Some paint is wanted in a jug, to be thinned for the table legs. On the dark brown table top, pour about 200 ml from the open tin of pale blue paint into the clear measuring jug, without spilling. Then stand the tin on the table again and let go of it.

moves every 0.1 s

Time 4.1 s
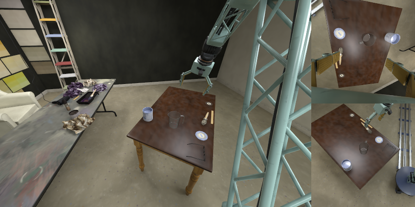C534 R572600449492595529414479546176e561460324

hold
R497503501500503501500
R491508502501507502500
R485513503502511502500
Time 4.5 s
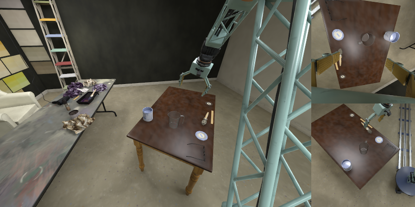C534 R571601449492595529416478550176e561460325

R480516503502515503500
R477518504503517505500
R476519505503517505500
R476518504504518506500
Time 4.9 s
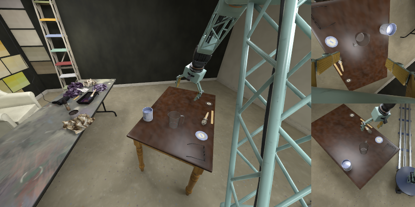C534 R561610451495594535434471569176e557461327

R475518504504518506500
R476519504504517507500
R476518504504517507500
R477519503503517507500
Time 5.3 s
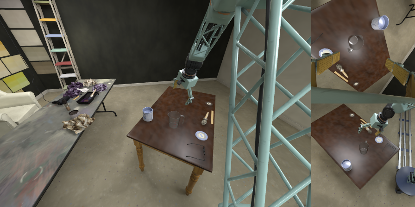C534 R552617453496592540455462581176e552462330

R476517503504516508500
R476518504504516508500
R476517503504516509500
R475518503504516509500
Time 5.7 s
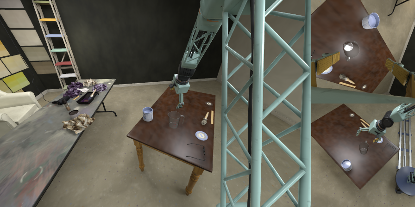C534 R541625454496588546484453587176e547464333

R476518504504516509500
R475517504504516510500
R475517504504515510500
R476518503503515510500
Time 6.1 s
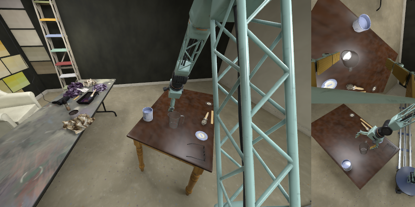C534 R532632456495586552509449586176e542468339

R475516504503514510500
R475516505503514510500
R474517505504513511500
R473518505504513512500
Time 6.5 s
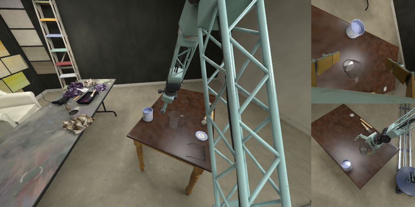C534 R521641458494582557538449577176e536472344

R474518504504514512500
R475520505503514512500
R475521505503513513500
R476521506504513513500
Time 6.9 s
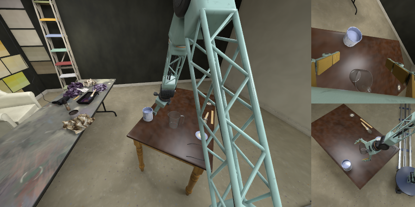C534 R511649460493578562562455564176e529478352

R476521506504513513500
R475522506503512514500
R476523506503512514500
R476523506503512514500
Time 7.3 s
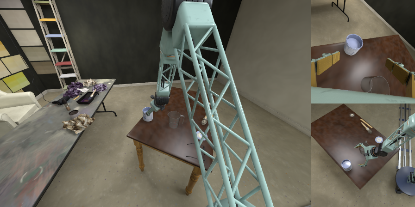C534 R502657462491574566579465551176e521487360

R476525507503512514500
R477525508503511515500
R476526508504511515500
R477526508503510515500
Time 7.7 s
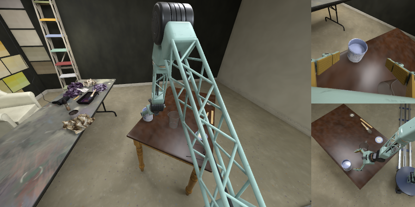C534 R490669466488569571593484532176e513497368

R478524507503509514500
R483520506502508512500
R486517505502506509500
R491512504502503506500
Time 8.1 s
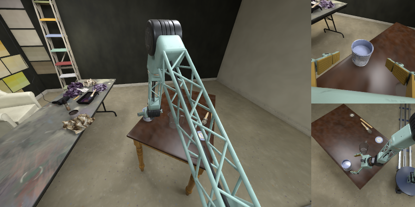C534 R484677468486565574598497521176e506508375

R496505502501501503500
R499501500
hold
hold
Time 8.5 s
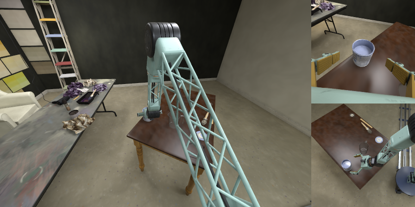C534 R483678468485564575598500520176e506510376

R499507506504500501500
R497514512509500502500
R495521518514500503500
R494521520517500503500
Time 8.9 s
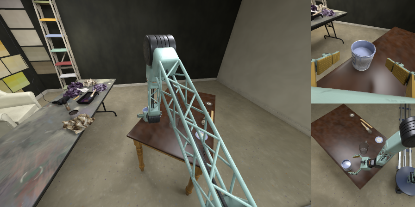C534 R481684474483554583598500520176e503520382

R494521522518500504500
R494519522519500504482
R496513520518500503500
R496511517516500503461
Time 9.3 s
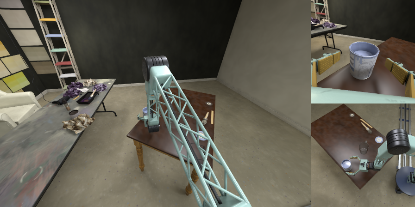C534 R479690483481534592598500520167e499542393

R497507515512500502500
R497506512508500501500
R498503507
R500502502502500501500
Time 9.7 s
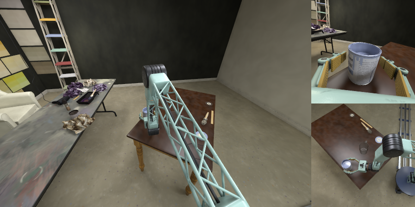C534 R478692487481525595598500520137e498554397

hold
R500500501501499500460
R499500501501499500460
R500500500500500500460
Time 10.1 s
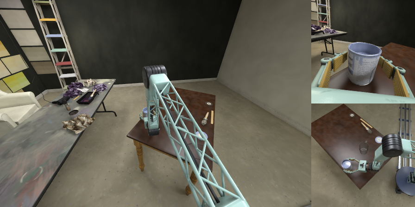C534 R478693487480524595598500521128e498555398

R500500500500500500460
R500499500500500500460
R500500500500500500490
R500500500500500500490
R500500500500500500490
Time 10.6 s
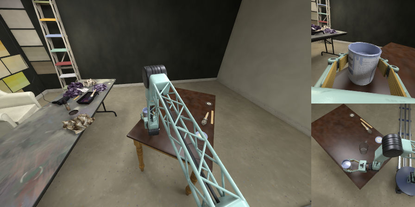C534 R478693487480524595598500521105e498555398

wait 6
R501494500
R501486500500501500500
R503474498500503500500
R506467494500506500500
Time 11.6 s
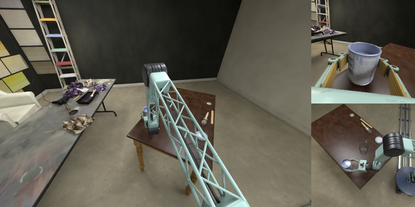C534 R479688487482524595598500519105e498550396

R512462489500510500500
R517462485500514500500
R519466483501516500500
R520473482501517500500
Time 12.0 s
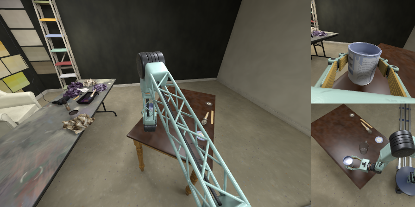C534 R485674481498525597600500503105e492535387

R520479482501517500500
R522482480501518500500
R523484479501518500500
R523486479501517500500
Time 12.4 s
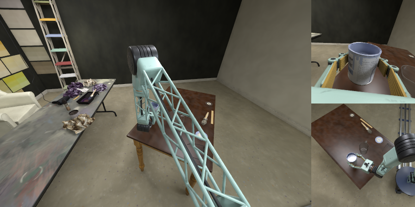C534 R495667473520525595598500479105e484528380

R525487477501517500500
R527488476501516500500
R526491476501514500500
R525494478501511500500
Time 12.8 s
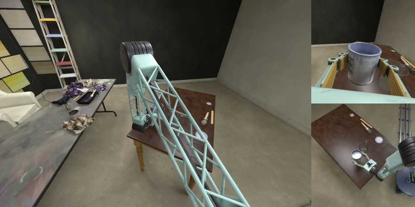C534 R505663464540525588591500459105e480525375

R519496482501507500500
R513497487500504500500
R507498494
hold
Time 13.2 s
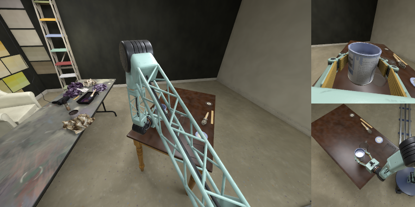C534 R511662458545525586588500453105e480524374

hold
hold
R501496499500500503500
R504494499500500506500
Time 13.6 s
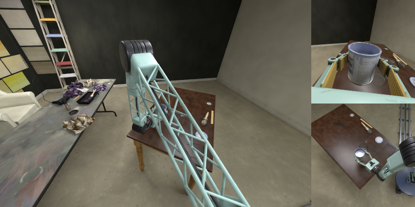C534 R512662458546525585588501453105e480523374

R507491499499500510500
R509490500499500513500
R511489500499500515500
R511489500499500516500
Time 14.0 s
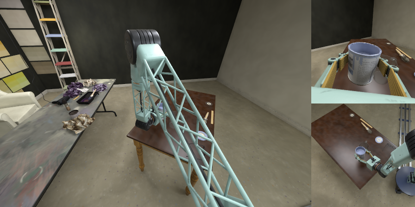C534 R515659458540533585586517453105e488513372

R512489501499500516500
R512490501499500517500
R512490501499500517500
R512491500498500517500
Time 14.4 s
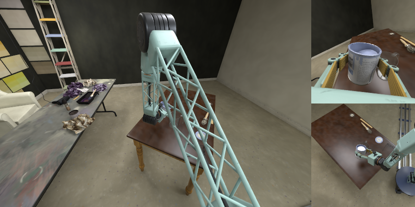C534 R520655459531543585580537452105e501502368

R512492500498500516500
R512492500499500516500
R510493500499500515500
R508494499499500514500
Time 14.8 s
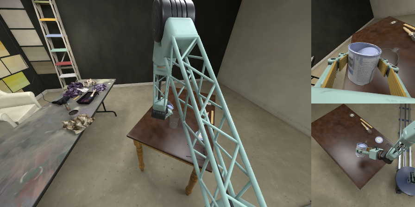C534 R524653459520551584569553451105e514494366

R504496500499500513500
R502498500499500513500
R501500500499500512500
R501499500500500512500
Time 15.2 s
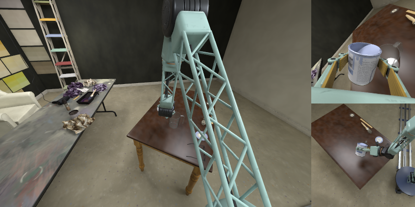C534 R525653459511555583559563450105e523491364

R501499499500499512500
R502499499499499511500
R502499500499499510500
R501498500499500508500
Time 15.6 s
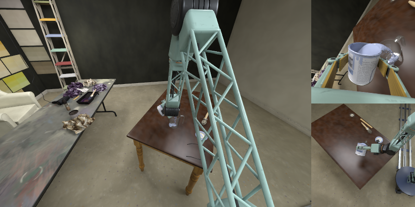C534 R526653459501556583548572450105e529490365

hold
R500498499
hold
hold
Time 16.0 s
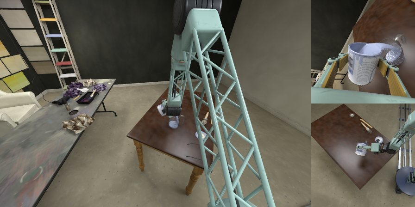C534 R526653459499557582545574450105e531490365

R500499499500500501500
hold
hold
R500498500500500500500
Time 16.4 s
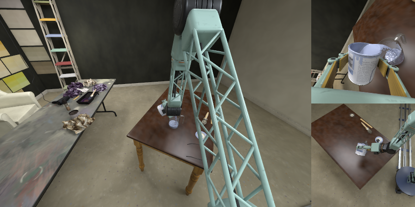C534 R526653459499557582545574450105e531490365

R500497500501500496500
R499497500501500491500
R498497499501500487500
R497497499501501485500
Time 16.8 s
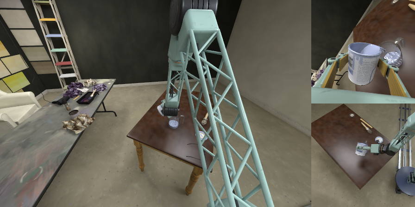C534 R526653459505556583553569451105e527490364

R498497499501501484500
R498497499501501485500
R499498499501500491500
hold
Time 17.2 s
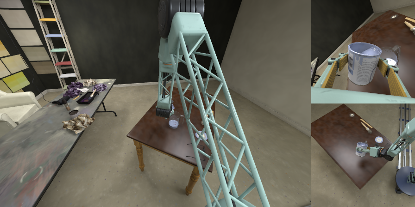C534 R526652459516553583565558451105e518492364

R500499499
hold
hold
hold
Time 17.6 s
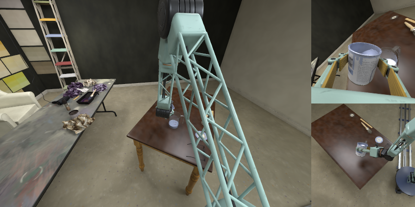C534 R526652459516553584566557451105e518492365

hold
hold
hold
R498500500500500497500
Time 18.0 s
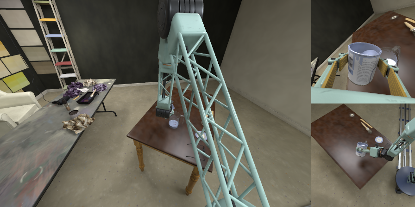C534 R526652459516553584566557451105e518492365

R495501500501500493500
R492502499501501488500
R490503499502501485500
R487505500502500483500
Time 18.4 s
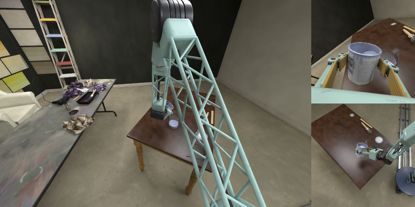C534 R523654459524549584574547452105e510497366

R484506502502500482500
R481506506502501482500
R477506509501501482500
R473508513501500482500
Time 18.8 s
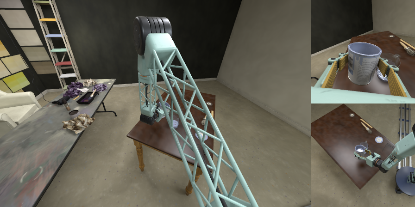C534 R515657461536539584584526452105e494508370

R469509516502500483500
R466513521502499484500
R465518524502499485500
R468524525502499488500
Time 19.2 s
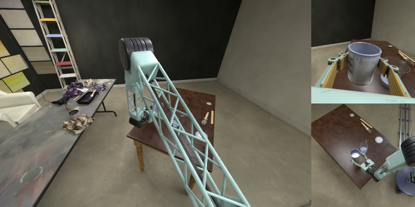C534 R502663470546528584587505451105e478524374

R470529526502498493500
R474533525501497497500
R477536522
R481537519
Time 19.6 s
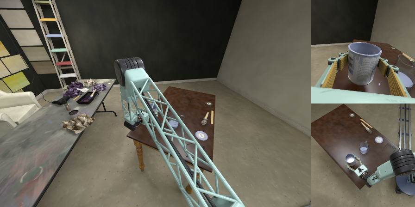C534 R491677480548524585587500451105e469544379

R486535515
R492530509
R496524503
R499515501
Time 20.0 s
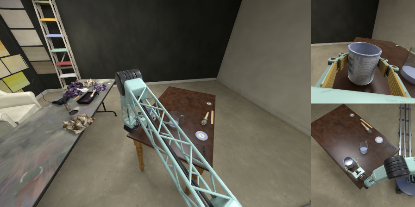C534 R487690484546523585588500452105e466557383

R500508500
hold
R500500499
hold
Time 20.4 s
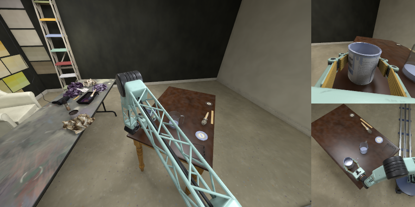C534 R487693485546524586588500453105e466559384

hold
R500500500500501500536
hold
R500500500500500500500
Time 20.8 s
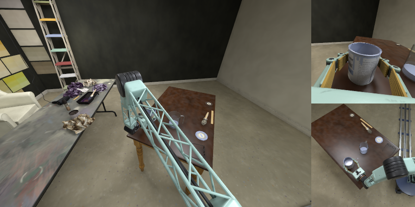C534 R487693485546524585588500452111e466559384

hold
hold
hold
R500501500500500500518
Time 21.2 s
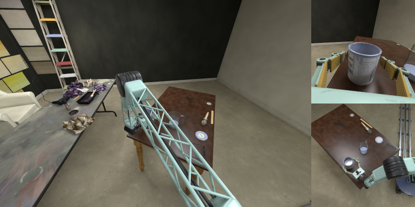C534 R487693485546524586588500453141e466559384

R497499495
R493495487499500501500
R488488478497500502500
R485483472493500503500
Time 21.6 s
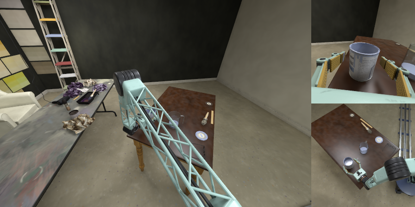C534 R484691480545526585588501453141e464555381

R484477471489501505500
R485472472486501507500
R487471476483501509500
R489471480482501510500
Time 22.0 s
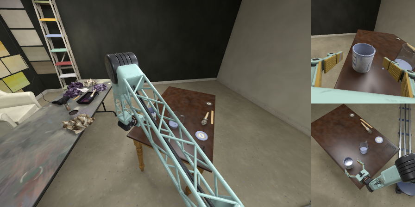C534 R478680468542543580589500454159e465532370

R491473484481502510500
R493475487482501509500
R494478490485501508500
R495483493487500507500
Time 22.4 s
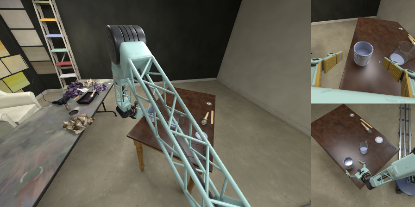C534 R476671463537562569588500453159e474510361

R496489496491500505500
hold
hold
hold
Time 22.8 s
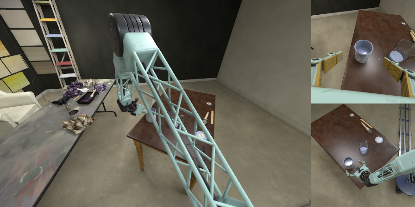C534 R474667461534570563588500453159e478505359

hold
hold
hold
hold
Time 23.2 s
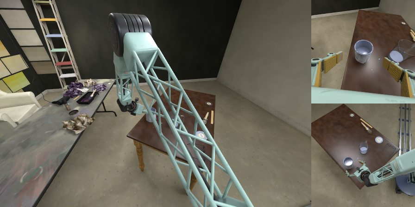C534 R474667461533570563588500453159e478505359

hold
hold
hold
hold
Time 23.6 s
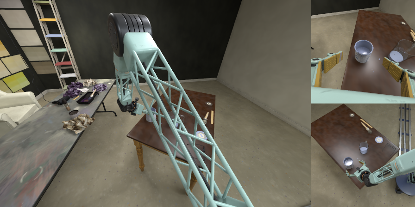C534 R474667461533570563588500453159e478505359

hold
hold
hold
hold
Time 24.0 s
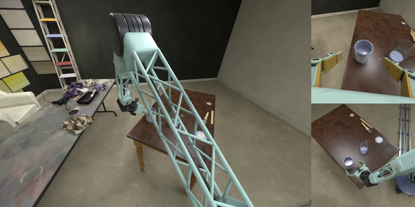C534 R474667461533570563588500453159e478505359

hold
hold
hold
hold
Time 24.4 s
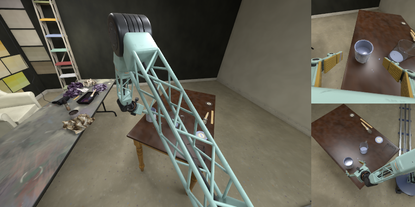C534 R474667461533570563588500453159e478505359

hold
hold
hold
hold
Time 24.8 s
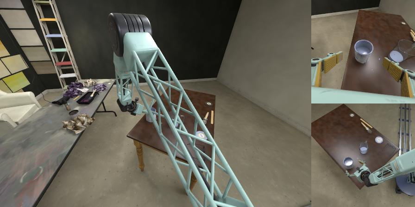C534 R474667461533570563588500453159e478505359

hold
hold
hold
hold
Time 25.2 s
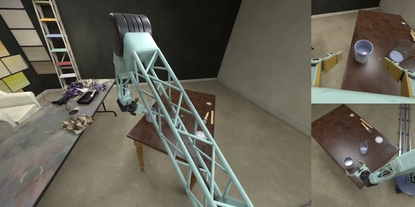C534 R474667461533570563588500453159e478505359

hold
hold
hold
hold
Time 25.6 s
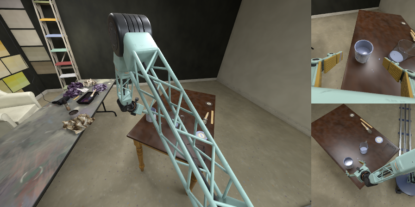C534 R474667461533570563588500453159e478505359

hold
hold
hold
hold
